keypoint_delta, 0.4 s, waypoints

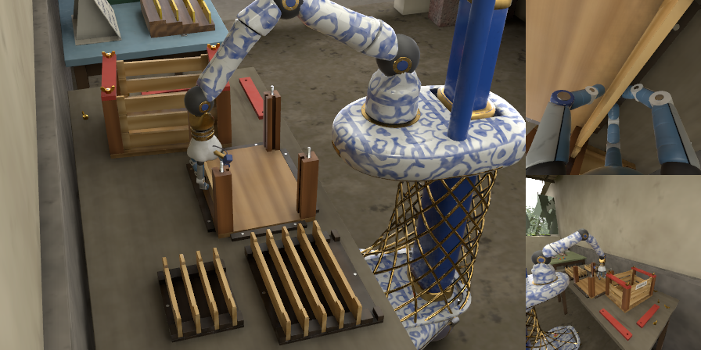R -147 1122 1494, 4 100 2, -96 4 -28, 25, tips 0 -23 146, 17 10 145, -17 10 145. Base. Camera 1953, 0 59 80, 100 0 0

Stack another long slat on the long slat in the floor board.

R500489500508500502491501497t500497500i506503502m495503501
